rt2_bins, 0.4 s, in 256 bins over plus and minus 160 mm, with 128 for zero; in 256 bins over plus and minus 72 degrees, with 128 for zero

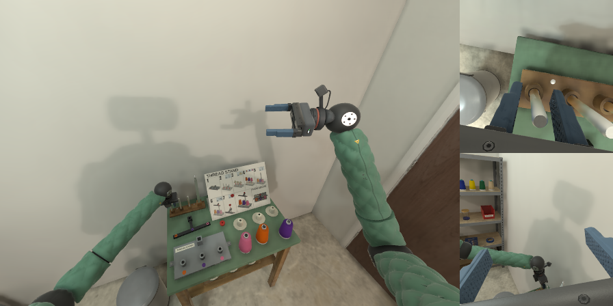R 619 -149 712, 18 98 -7, 94 -15 32, 110. L 812 348 75, 28 7 -96, 26 -97 0, 34. Camera 153 -3 886, 84 -3 -54, -4 -100 0

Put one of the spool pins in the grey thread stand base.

0 128 128 128 128 128 128 0 128 127 128 128 128 128 255
